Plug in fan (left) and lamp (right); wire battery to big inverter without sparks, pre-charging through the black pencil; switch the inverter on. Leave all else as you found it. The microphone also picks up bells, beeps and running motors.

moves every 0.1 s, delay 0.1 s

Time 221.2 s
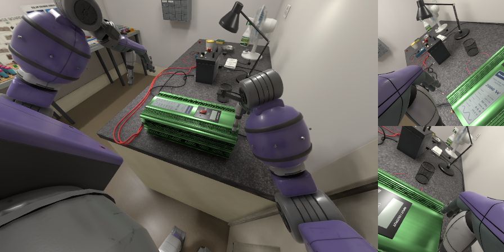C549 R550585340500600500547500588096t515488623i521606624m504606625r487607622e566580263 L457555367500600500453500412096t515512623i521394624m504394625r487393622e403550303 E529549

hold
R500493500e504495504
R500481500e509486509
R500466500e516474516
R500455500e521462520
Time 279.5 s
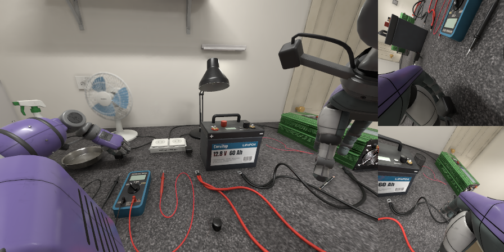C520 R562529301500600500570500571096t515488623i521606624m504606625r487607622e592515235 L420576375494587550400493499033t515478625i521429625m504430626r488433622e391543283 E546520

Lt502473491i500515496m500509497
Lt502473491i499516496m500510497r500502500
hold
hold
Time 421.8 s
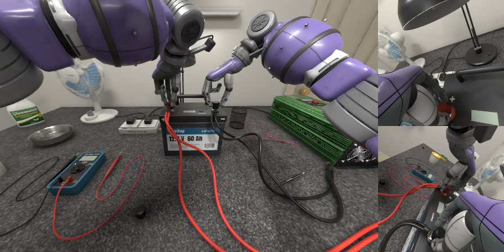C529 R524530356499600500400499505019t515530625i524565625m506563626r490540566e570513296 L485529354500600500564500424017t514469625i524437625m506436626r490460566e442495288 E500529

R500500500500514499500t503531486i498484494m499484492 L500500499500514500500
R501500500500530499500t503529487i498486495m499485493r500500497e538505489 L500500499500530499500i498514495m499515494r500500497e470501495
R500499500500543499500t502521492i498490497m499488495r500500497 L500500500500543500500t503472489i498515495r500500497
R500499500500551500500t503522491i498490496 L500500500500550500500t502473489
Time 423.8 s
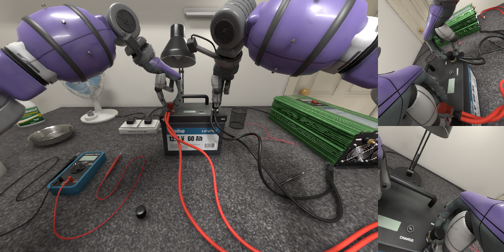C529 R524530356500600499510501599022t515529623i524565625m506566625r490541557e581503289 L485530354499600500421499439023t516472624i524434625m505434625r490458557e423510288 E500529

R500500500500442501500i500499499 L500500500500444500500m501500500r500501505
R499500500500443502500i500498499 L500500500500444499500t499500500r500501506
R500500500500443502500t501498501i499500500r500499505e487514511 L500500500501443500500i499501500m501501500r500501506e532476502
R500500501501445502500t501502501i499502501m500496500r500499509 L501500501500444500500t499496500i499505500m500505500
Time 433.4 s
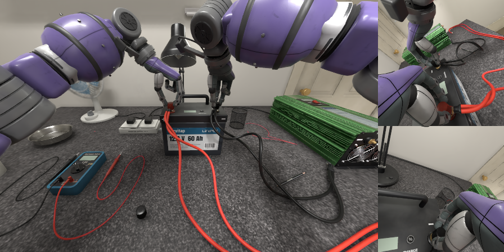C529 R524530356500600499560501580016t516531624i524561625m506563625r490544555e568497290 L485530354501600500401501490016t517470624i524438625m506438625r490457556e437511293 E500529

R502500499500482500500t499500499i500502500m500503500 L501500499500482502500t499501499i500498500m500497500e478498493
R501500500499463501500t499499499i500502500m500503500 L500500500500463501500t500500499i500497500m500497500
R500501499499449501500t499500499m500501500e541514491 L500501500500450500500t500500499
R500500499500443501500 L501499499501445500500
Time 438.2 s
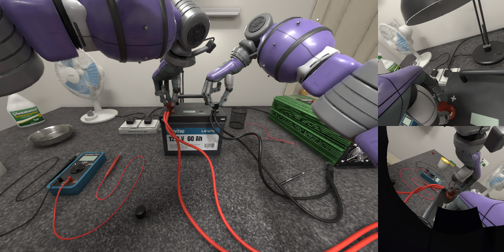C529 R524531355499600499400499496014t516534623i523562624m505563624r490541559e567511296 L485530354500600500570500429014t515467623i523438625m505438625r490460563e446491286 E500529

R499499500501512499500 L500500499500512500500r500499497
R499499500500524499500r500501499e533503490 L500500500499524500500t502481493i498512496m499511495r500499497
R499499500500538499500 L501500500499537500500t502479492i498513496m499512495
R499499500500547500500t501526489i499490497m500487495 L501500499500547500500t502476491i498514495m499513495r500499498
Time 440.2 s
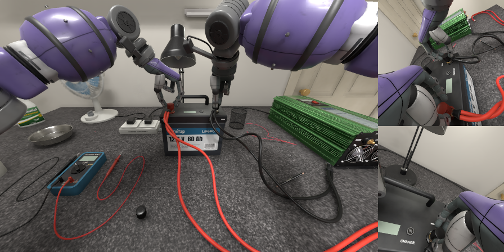C529 R524531356500600498519502598021t515530624i524565624m506566625r490543556e579498288 L485530354499600500415499447022t515472623i524435625m506435625r490457556e424509288 E500529

R500500500500442502500i499497500 L500500501500443499500t499501501i500499500r500501505
R500499500500442502500 L500499500500443499500r500501505
R501500500501442502500i500497499 L501500500500444500500r500501506e529473499
R501500500501443502500t501501500i500501500m500497500r500497511 L500500501500443500500t500498500i499504500m500504500r500501506
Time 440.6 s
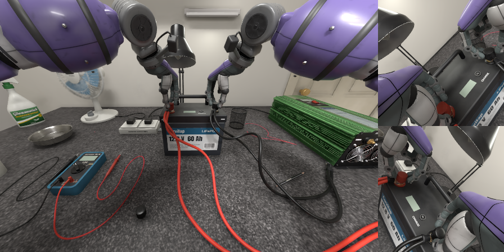C529 R524530356501600498441502581020t514531624i524564625m506566625r490543556e587507288 L485530354500600500481500402024t515473624i524434625m506434625r490458560e423499284 E500529

R500500500501446502500t501503501i500502501m500496501 L500499501500445500500t500496500i499505500m500505500
R499501500500452501500t501499500m500501500 L500500500500451500500t500496500i500505500m500505500
R499501500500465500500t501511497i499495499m500495498r500500501 L500500499500465501500t500496500i500503500m500499500
R499500499501480500500t502523491i498488496m500489495r500500497 L501500498500480501500t501494498i500503499m500503498
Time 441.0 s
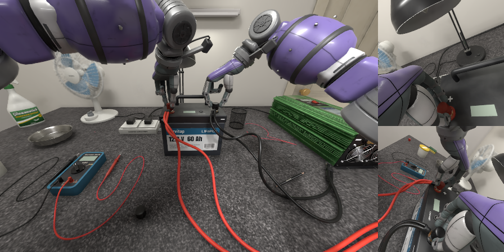C529 R524531356499600499401500516019t515531624i524566626m506564626r490540566e575512294 L485530354500600500555500417018t515471624i524438626m506437626r490460566e440492286 E500529

R500499500501498499500t503532486i498484494m499485493 L500500499499497500500t502482494i498509497m500510496r500500498
R500499500500514499500r500500497e520499493 L500500499499511500500t503478491i498512495m499514494r500500497
R499499500500532499500t502528488i499488496r500500497 L500500499500524500500t503479493
R500499500500545499500i498488496m500486494 L500500499500532500500t503475491i497514495m499514494r500500497
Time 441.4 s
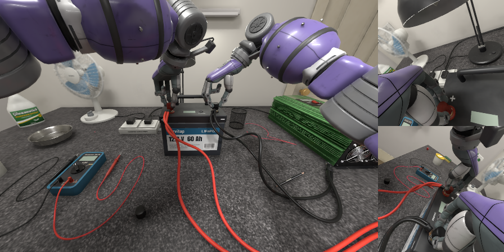C529 R524531356500600499400500508014t516534623i523562624m505563624r490540563e572512295 L485530354500600500563500422014t515468623i524439625m506438625r490459564e443492286 E500529

R500499500500552500500t502521492i498492498m501489496r500500497 L500500499500537500500r500500497e466506494
R500499501500555500500t503525490i498490497m500488495 L500500500500539500500t500478492m500512495
R500499501500557500500t504528488i498488496m500486494r500501497 L500500500500541500500t499481493i498513496m501511496r500499497
R500499501499557500500t504531486i498486495m499484493e496475492 L500500500499541499500t499479492i498514495m501512495
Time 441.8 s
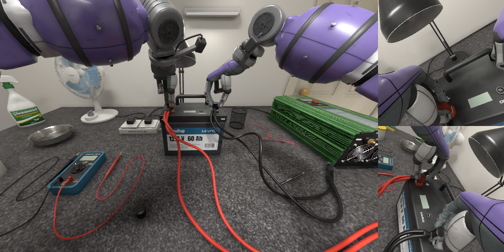C529 R524531356501600499430501572015t515533624i523562625m506563625r490540559e587509288 L485530354499600500516500401014t518467624i523438625m505439625r490459561e430495284 E500529

R501499501499557500500t504530486i498487495r500501498 L501500500500540499500t498482494i498513496m500510496r500499497
R501499501500557499500r500501499e472474502 L502500499500540500500t496481492
R502499501500545499500t504526489i498490496m500487494r500501499 L502500499500533500500t494480492i498514495r500499498
R503499501500531500500t507528488m500485493r500501499 L502500499500523500500t492481493
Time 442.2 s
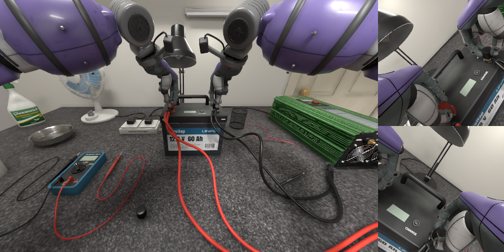C529 R524531355500600498504502600014t512534623i524560624m505563625r490541557e582499287 L485530354499600500460500408013t521467624i523437626m505440625r490458557e421503284 E500529

R504499500500522500500t510527489r500501499 L502500499500516500500t490482493m501508496r500499499
R502500499500492500500 L502500500500494500500t489482493
Rt512527488
Lt488481492
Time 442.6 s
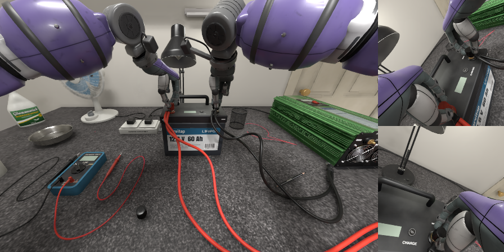C529 R524531356500600499527501596013t510534623i524560624m506563625r490543556e578497288 L485530354500600501445501417012t522467623i523438626m505441625r490457556e421506285 E500529

Rt509527488i497488496
Lt488480492i499512496
R501500500499504500500 L501500500500502500500t488479492m501509496
R501500500499510500500t510526489 L501500500500506500500
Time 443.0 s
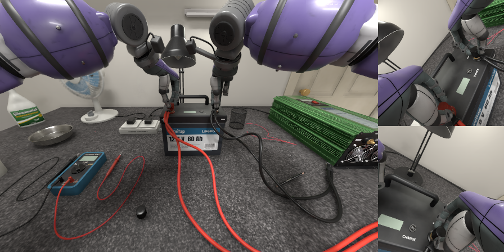C529 R523531355500600499520501598014t512534623i525562624m506563625r490543556e579498287 L485530354499600501449501414013t520467624i524439625m505440625r490457556e420505285 E500529

R501500500500515500500e488493501 L501500500500508500500
R501500500500516500500 L501500499500509500500t487480492m501508496
R501500500499517500500t513525490i497490497m500486494 L501500499499509500500t488481492i498510496
R502500500499517500500 L501500500499509500500t488483493m501507496
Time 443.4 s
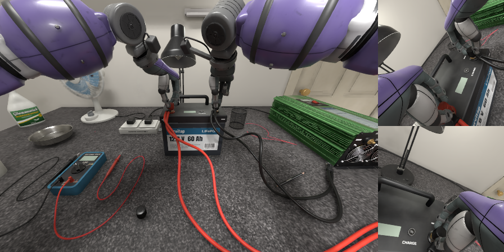C529 R523531356500600499537501593013t511534623i525561624m506564625r490543556e575496288 L485530354499600501442501419013t521467624i525439625m505440625r490457556e420506285 E500529

R502500500500514500500t514525490i497491497 L501500500500508500500i498510497m501507497
R502500499500508500500t515524490m499486494 Lt487481492m501509496
Rt515523491i497492497m499487494 Lt487479491i497511496
R502500499t514522491i497493497
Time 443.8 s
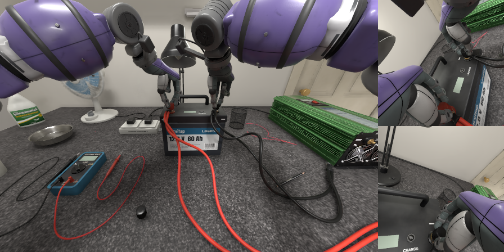C529 R523531356499600499553501585014t512534623i524560624m507564625r490543556e570495289 L485530354500600501435500424013t521467624i525439625m506439625r490457556e421507286 E500529

Lt487480492
R501500500500500500500 Li498510496
hold
hold
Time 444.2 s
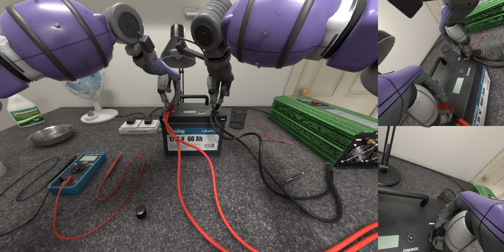C529 R523531356499600500552501585014t514533624i524561624m507564625r490543556e570495289 L485530354500600501434500424013t520468624i523440625m507439625r490457556e421507286 E500529

hold
R500500500500500500500 Li499509497
hold
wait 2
Rt500516494m499485494 Li498507498
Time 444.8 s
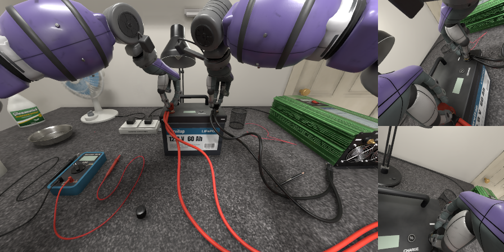C529 R523531356499600500552500586009t524538622i523560624m506564625r490543556e570495289 L485530354500600501434500425013t520468624i524441625m507439625r490457556e420507286 E500529

Rt491511496i499494498m500489496
Rm500490496
Rt494507497 Lt494485495i499506498m500507497
Rt493499500i500500499m500495497r500499502 Lt497495498i500502499m500502499
Rt490485504i501509502m500504500r500498506 Lt500501500i500499500m500499500
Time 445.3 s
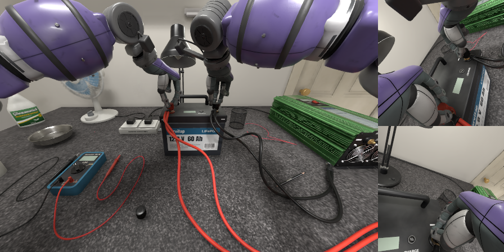C529 R523531356499600500552500585000t527546620i523559624m506563625r490543556e570495289 L485530354500600501434500425013t520468624i524441625m507439625r490457556e420507286 E500529

Rt489475505i501515502m500510501r500499507 L499500500t499501500i500499500m500499500
Rt488473505i501514502m500511501r500500507 Lt499502500i500498500m500498500
Rt489479501r500499505 Lt498502500i500498500m500498500
Rt496493500i500502500m500503500 Lt498506500i500493500m500494500r500501501
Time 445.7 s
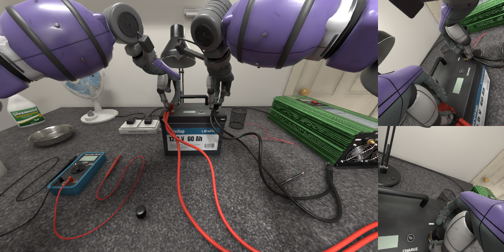C529 R523531356499600500552501585040t515519625i524574626m506574625r490541565e570495289 L485530354499600501434500425019t520471624i524438625m507436625r490457556e420507286 E500529

Rt499500500 Lt497510500i500488500m500489500r500501505
Rt502503500 Lt497508500m500491500r500501505
Lt497505500r500501505
Rt501501500 Lr500501505
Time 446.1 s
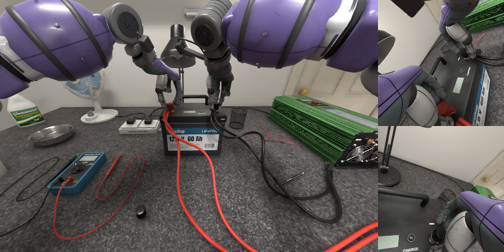C529 R523531356499600500552501585041t515519624i524574626m506575625r490540566e570495289 L485530354499600501434500425038t517479624i524427625m507426625r490458561e420507286 E500529

Lr500501504
Lt499501500m499500500r500501503
hold
R500499500 L500498500
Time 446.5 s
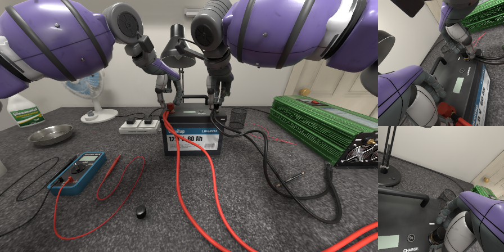C529 R523531356499600500552501585040t515519624i524574626m506575625r490540566e570495289 L485530354499600501434500425040t516481624i524426625m506425625r490460565e420507286 E500529

R501491499499502500500 L499487500
R501483497499501500500t500502500i500498500m500498500 L495477498500498500500t500498500i499502500m500502500
R496481491500497500500t500507499i500496499m500497499r500500499 L479480489501493499500t500493499i499503500m500504499
R491484484501493500500t500502500i500499500m500498500r499500500 L461490481502488499500t500498500i500501500m500502500
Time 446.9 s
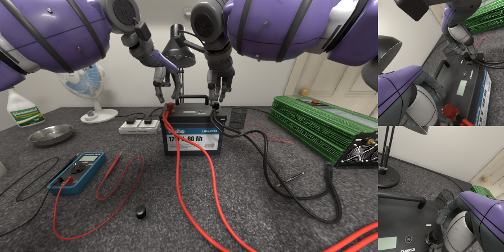C529 R523526355499600499552502585038t515520624i524573625m506574625r490540566e569494288 L483524353500600501436500423038t515480624i524427625m506427625r490460566e421505285 E500529

R486488477502490499500t500507499i500496499m500496499r500500499 L450499477502486499500t500492499i500504500m500504499r500500499e455501470
R483492474502489499500t500498500i500501500m500500501r500500501 L450503476502485499500t500502501i500500501m500499501r500500501
R483495472502488499500m500501500 L449505475501484499500i500499500m500499500
R482497471501487500500t500496501e509493492 L449505475501484499500r500500501
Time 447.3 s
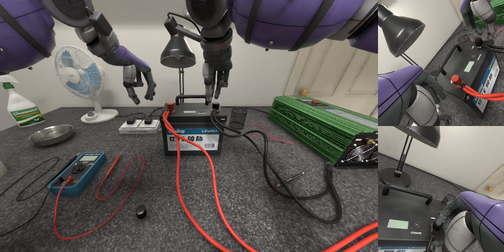C529 R517522345500600502540498592032t515524624i524571625m506571625r490540566e572491286 L463523343501600505453505412032t515476624i524429626m506429625r490460566e405506274 E500529

R481498470501487500500 L449505475501484499500
R482498471502487499500 L450505476502485499500
R482499470502487499500 L449505476502485499500
R482499471501487499500e503501499 L451505476501485499500
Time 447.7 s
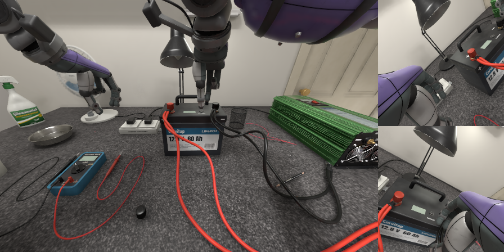C529 R510521333501600505521495598036t515521625i524572625m506573625r490540566e575489283 L441526332501600508475508403036t515478625i524428625m506428625r490460567e390512258 E500529

R482499472501487500500e501505503 L451505476501484499500
R481501471501487500500e499504503 L449506476502484499500
R479503472500487500500 L449505476502485499500
R476506472500487499500 L449505475501485499500
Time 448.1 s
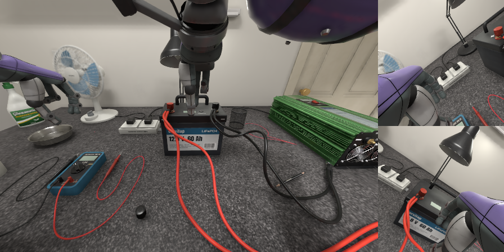C529 R502521320500600507502493600036t515521625i524572625m506573625r490540566e576489283 L421528322501599511498511401036t515478625i524428625m506428625r490460567e381519242 E500529

R474509474499487499500 L449506475501484499500
R473513476497488500500 L449507477501484499500
R472515477497488500500 L448508479500485500500
R472516478497488499500 L450510482499486500500
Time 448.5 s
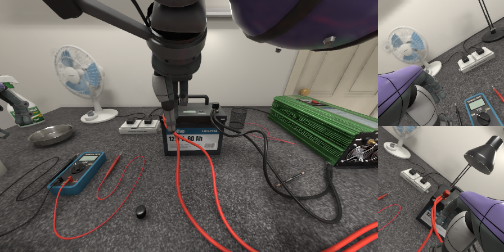C529 R491525309500600505484495599036t515521625i524572625m506573625r490540566e571489285 L399530311500599514521513403036t515478625i524428625m506428625r490460567e377527226 E500529

R472515478497488499500e482501506 L449512482498485499500
R473516478497488500500e482501505 L448512482498485499500
R474518479498489500500 L448511482498485499500
R477521482498490500500 L449512483497486500500
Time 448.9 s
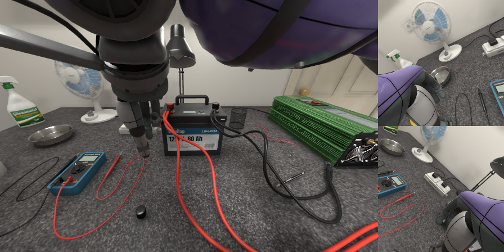C529 R479532299500600502466499594036t515521625i524572625m506573625r490540566e563490288 L377535303499599511542511410036t515478625i524428625m506428625r490460567e377532216 E500529

R483527486498493500500 L448512483497485500500
R489532491499496500500 L449512483498486500500e502507490
R495537496 L448512482498485499500e502506493
R498538499500499500500 L449511482498486499500e501504496
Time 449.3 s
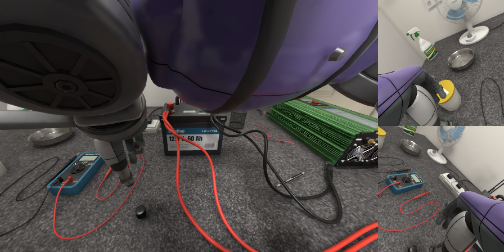C529 R473544293501600500458500591036t515521625i524572625m506573625r490540566e557494291 L355540295499600507560507420036t515478625i524428625m506428625r490460567e378534210 E500529

R500537500 L448511483498485500500
R500535500 L448512483498485500500
R500531500 L449511483498486500500
R500528500e497511505 L449511483498486500500
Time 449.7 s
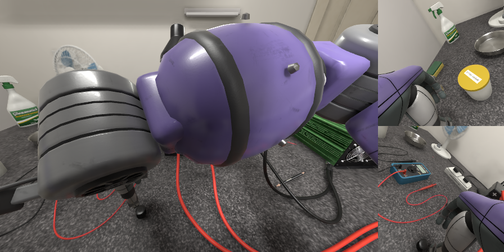C529 R473560293501600500457500590036t515521625i524572625m506573625r490540566e555502294 L333545286499600504576503435036t515478625i524428625m506428625r490460567e378535209 E500529

R500524500 L448512483499485500500
R500518500 L448513483499485500500
R500510500 L449514484498486500500
L453517486498488500500
